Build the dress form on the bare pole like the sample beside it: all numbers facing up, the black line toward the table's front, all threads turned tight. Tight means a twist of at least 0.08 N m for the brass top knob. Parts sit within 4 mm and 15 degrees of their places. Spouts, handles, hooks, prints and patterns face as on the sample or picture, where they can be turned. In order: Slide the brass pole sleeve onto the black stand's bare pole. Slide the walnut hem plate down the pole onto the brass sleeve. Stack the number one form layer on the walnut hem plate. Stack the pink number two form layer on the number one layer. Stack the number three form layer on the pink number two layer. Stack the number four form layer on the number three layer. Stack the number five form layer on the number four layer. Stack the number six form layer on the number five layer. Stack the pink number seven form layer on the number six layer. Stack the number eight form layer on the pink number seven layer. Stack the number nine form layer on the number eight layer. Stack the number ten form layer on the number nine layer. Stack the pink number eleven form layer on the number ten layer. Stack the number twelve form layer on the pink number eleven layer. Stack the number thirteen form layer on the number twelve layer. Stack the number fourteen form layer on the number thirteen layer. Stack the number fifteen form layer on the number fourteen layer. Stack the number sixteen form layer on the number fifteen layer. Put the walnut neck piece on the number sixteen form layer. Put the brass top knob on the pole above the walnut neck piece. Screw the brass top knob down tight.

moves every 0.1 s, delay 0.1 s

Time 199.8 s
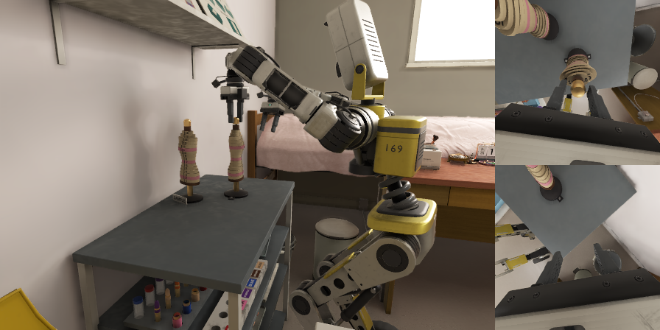C512 R521537600476594476430500572060e604507613 L488521540501600500555500584040e503475470

L500500500500444501500
L500500500500444501500
L500500500500445500500
L500500501500445500500
L500500500500444500500e505495502
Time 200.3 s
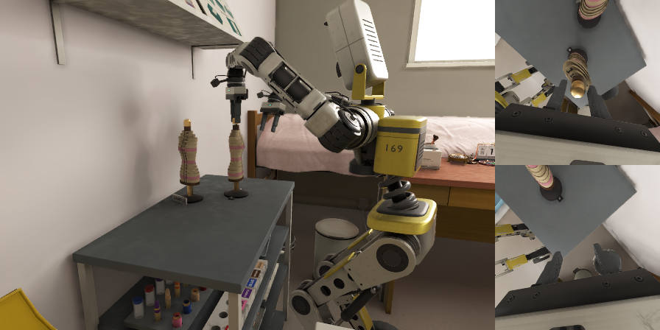C512 R522537600476594476430500572060e604507613 L488521540500600500457500590040e507470471

L500500500500444500500
L500500500500449500482
L500499500500468500500
L500498500500488500500
hold
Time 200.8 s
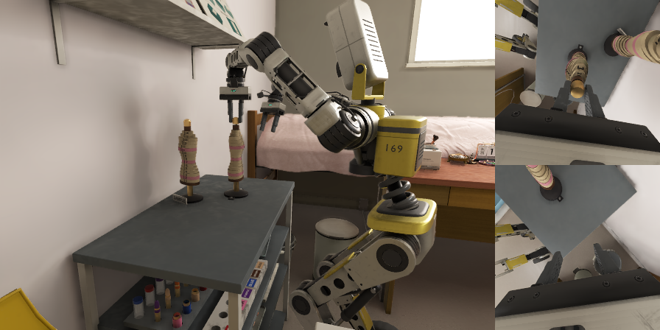C512 R522537600476594476430500572060e604507613 L488522540500600500403500523026e511467472

L500498500500500500495
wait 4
L500497500
L500496500
hold
hold
L500496500500522500500
L500496500500544500500
L500496500501553500500
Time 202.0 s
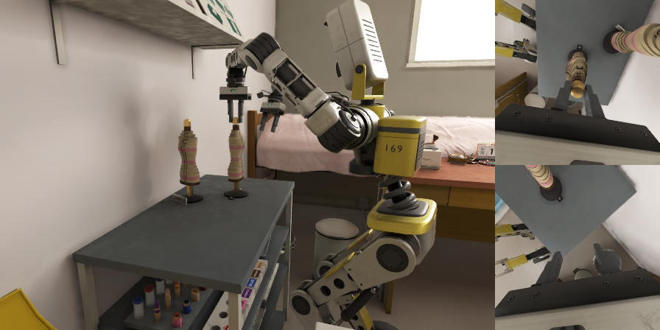C512 R521537600476594476430500572060e604507613 L488522540500600499409500542026e510468472

L500496500501554500500
L500496500500554500500
L500496500500553500500e494506500
L500496500500553500500e495506499
L500496499500554500500e494507500
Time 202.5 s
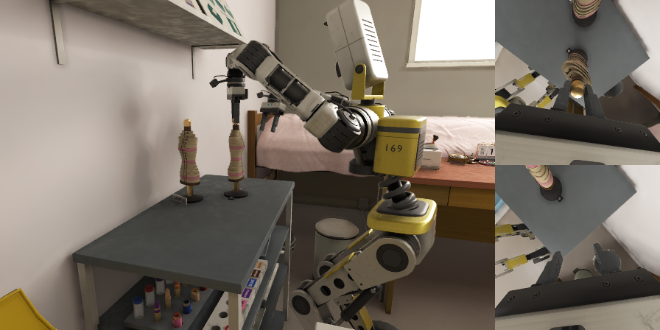C512 R521537600476594476430500572060e604507613 L488522540500600500495500600026e504473470

L500496499500554500500e494508500
L500496499500554500500e494508500
L500496499500553500500e494507500
L500496499500553500500e495507500
L500496499500554500500e496507501
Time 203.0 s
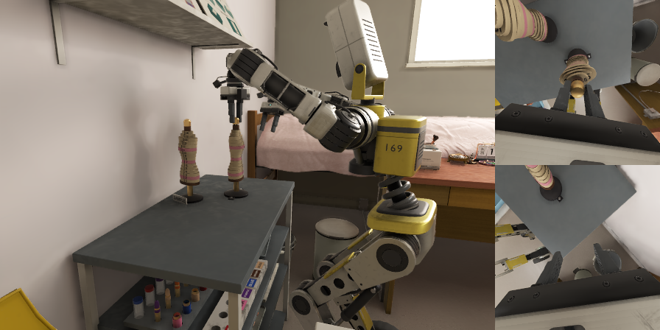C512 R521537600476594476430500572060e604507613 L488522541500600500575500566026e501477470

L500496499500554500500e496507501
L500496499500554500500e496506501
L500496499500553499500e496506501
L500496499500553499500
L499496499500554500500
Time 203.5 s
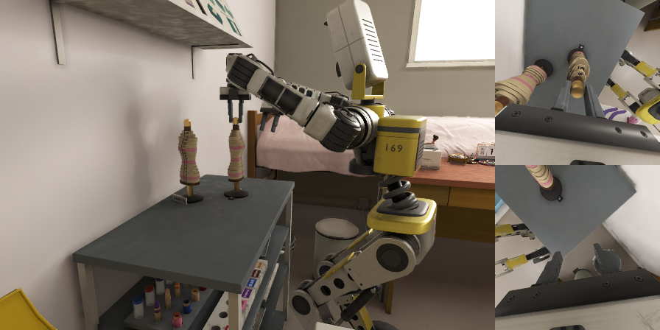C512 R521537600476594476430500572060e604507613 L488522541500600500596500473026e499481471

L499496499500554500500
L499497499500553500500
L499497499500553500500
L499497499500554500500e499503501
L499497499500554500500
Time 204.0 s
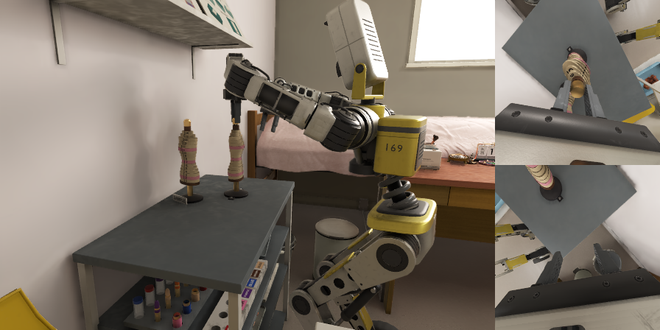C512 R521537600476594476430500572060e604507613 L488522540500600500529500404026e496486471

L499497499500554500500e501499500
L499497499500554500500e502496499
L499497500501553500500
L499497500501553500500
L499497500500550500500
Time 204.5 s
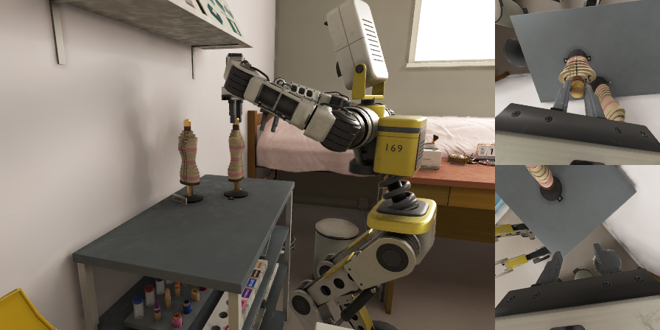C512 R521537600476594476430500572060e604507613 L488522540501600500435500424026e496487472

L499497500500532500500
hold
L499497500501502501500
hold
hold
